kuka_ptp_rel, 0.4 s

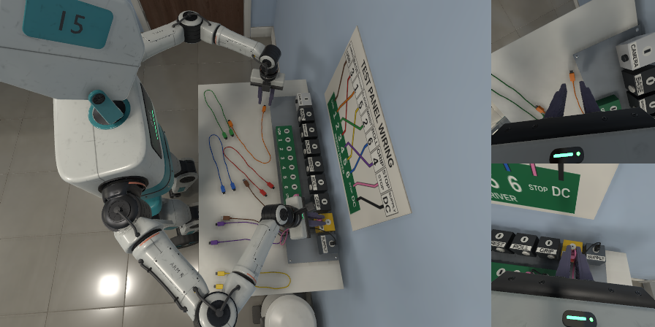R joints 91 64 -113 109 -146 53 83, 591 -365 123, 70 -15 -70, -21 -98 0, 11. L joints 79 29 -86 70 -97 85 103, 564 188 80, -1 -3 -100, 89 -46 1, 33. Torso joints 334. Base. Camera 290 -431 1069, 10 34 -93, 96 -28 1

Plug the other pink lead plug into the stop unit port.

R: PTP_REL {A1 -0.02, A2 0.01, A3 -0.01, A4 -0.04, A5 0.01, A6 -0.06, A7 -0.02}
R: GRIP(0.2)
L: PTP_REL {A1 -0.07, A2 -0.62, A3 -0.61, A4 -0.72, A5 -0.74, A6 0.19, A7 -0.22}
